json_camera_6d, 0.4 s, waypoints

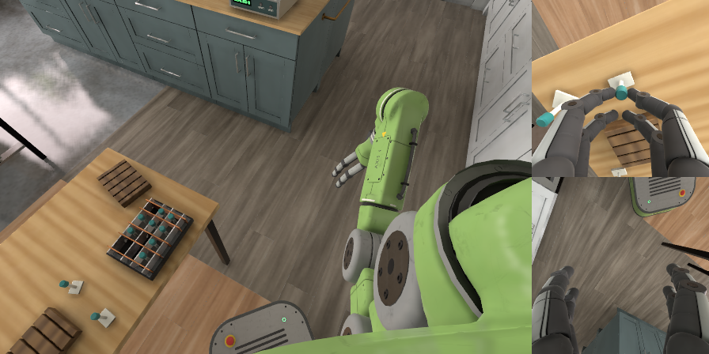R 276 -4 738, 0 54 84, -99 12 -8, 126, tips 18 -74 147, 18 74 147, -18 74 147, -18 -74 147. L -675 527 583, 0 54 84, -64 -65 41, 14, tips 18 16 146, 18 -14 147, -18 -10 146, -18 11 145. Base. Camera 1594, 0 -54 -84
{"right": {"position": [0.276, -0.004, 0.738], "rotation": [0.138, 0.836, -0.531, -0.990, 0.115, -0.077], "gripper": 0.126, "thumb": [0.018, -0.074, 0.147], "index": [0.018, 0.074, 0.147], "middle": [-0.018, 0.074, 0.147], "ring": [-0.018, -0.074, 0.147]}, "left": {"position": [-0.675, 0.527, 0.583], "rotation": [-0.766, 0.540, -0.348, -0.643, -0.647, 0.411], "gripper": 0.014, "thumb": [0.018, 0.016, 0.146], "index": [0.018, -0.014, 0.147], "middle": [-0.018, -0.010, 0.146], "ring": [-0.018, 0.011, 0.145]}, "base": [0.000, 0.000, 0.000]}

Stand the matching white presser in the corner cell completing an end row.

{"right": {"position": [0.276, -0.004, 0.738], "rotation": [0.138, 0.836, -0.531, -0.990, 0.115, -0.078], "gripper": 0.126, "thumb": [0.018, -0.074, 0.147], "index": [0.018, 0.074, 0.147], "middle": [-0.018, 0.074, 0.147], "ring": [-0.018, -0.074, 0.147]}, "left": {"position": [-0.675, 0.511, 0.559], "rotation": [-0.766, 0.541, -0.348, -0.643, -0.647, 0.411], "gripper": 0.000, "thumb": [0.018, -0.009, 0.133], "index": [0.018, 0.020, 0.127], "middle": [-0.018, 0.018, 0.128], "ring": [-0.018, -0.018, 0.128]}, "base": [0.000, 0.000, 0.000]}
